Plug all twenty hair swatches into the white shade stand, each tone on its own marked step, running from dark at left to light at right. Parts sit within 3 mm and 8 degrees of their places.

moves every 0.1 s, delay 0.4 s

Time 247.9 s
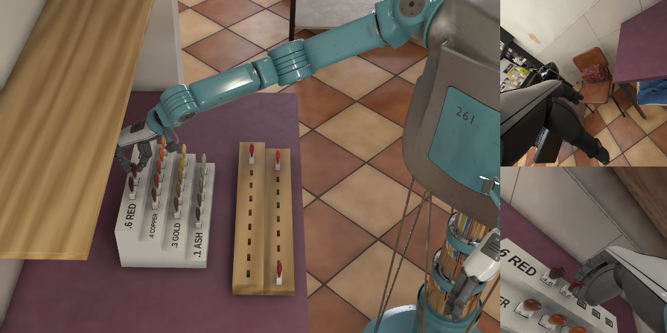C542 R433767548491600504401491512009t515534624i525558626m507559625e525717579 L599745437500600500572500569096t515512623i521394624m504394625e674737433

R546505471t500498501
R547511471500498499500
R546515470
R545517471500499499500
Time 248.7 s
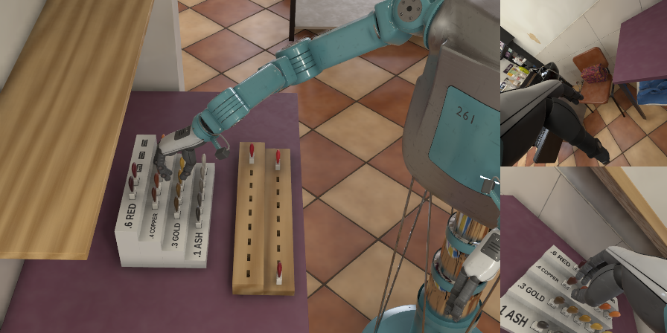C542 R462760529491600503401491509018t515530625i524564626m507563625e531723587 L599745437500600500572500569096t515512623i521394624m504394625e674737433

R543522473
R543522473500498499500
R543523473
R543523473e517515481
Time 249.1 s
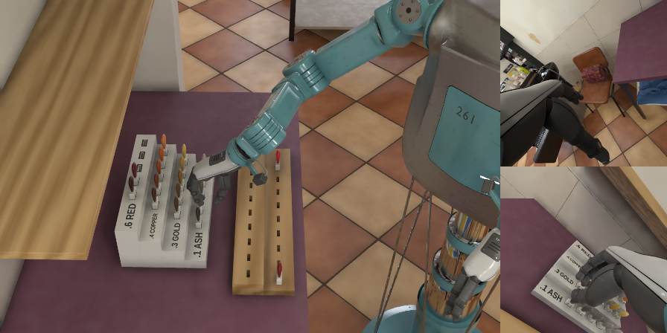C542 R480768518492600501401491507018t515530625i523564626m507563625e536730584 L599745437500600500572500569096t515512623i521394624m504394625e674737433

R541522474499498500500
R538520476
R532516480
R524510485
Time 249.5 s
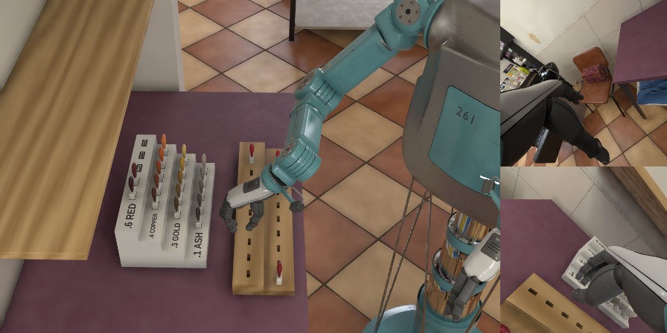C542 R499778506493600501400493504018t515530625i523564626m507563625e543738576 L599745437500600500572500569096t515512623i521394624m504394625e674737433

R513505492
hold
hold
hold
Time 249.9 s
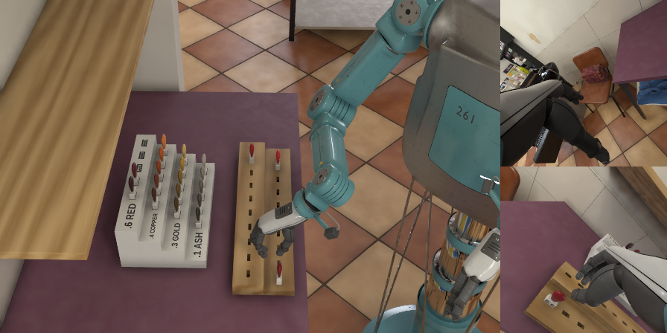C542 R515786496492600500400492503018t515530625i523564626m507563625e550744568 L599745437500600500572500569096t515512623i521394624m504394625e675736433

R500509500
R500518500t500504500i500497500m500497500
R500519500t500506500i500494500m500495500
R500514500t500506500m500494500
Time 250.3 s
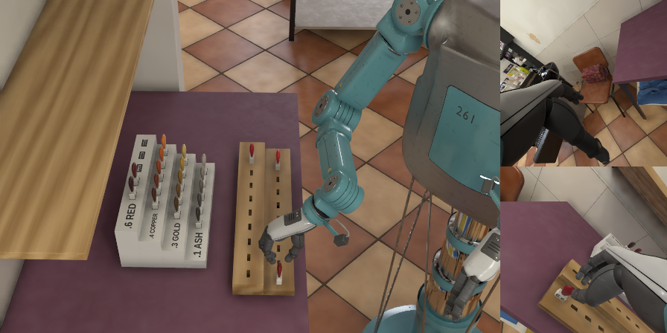C542 R518787494492600500400492503018t515530625i523564626m507563625e552745566 L599745437500600500572500569096t515512623i521394624m504394625e675736433

R500507500t500506500i500494500m500494500
Rt500503500i500494500m500494500
Rt501507497i500496498m499497498
R500499500t502515494i499494497m499495496
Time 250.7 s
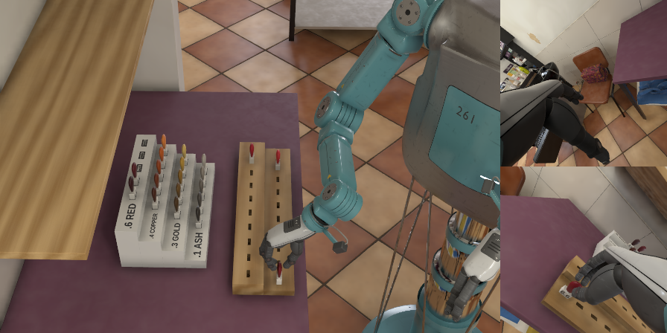C542 R518793494493600500400493503011t515534625i524560626m507560626e553745566 L599745437500600500572500569096t515512623i521394624m504394625e675736433

R499490500t503522491i498492496m499493495
R497477502t502520492e490495503
R490468508t502519493i498490496m499491496
R482465515
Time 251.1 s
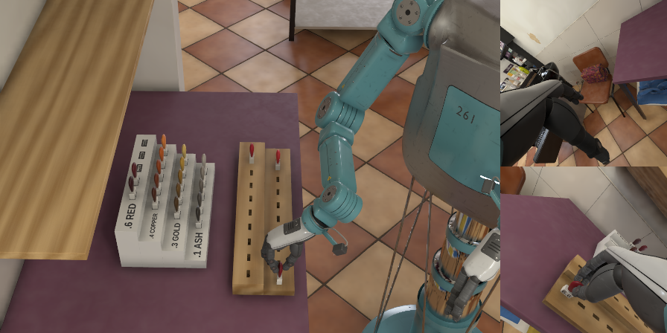C542 R518794494493600500400493503007t515535625i524556626m506557626e554746566 L599745437500600500572500569096t515512623i521394624m504394625e675736433

R474465522
R469467526
R466471529
R464474531e481480527
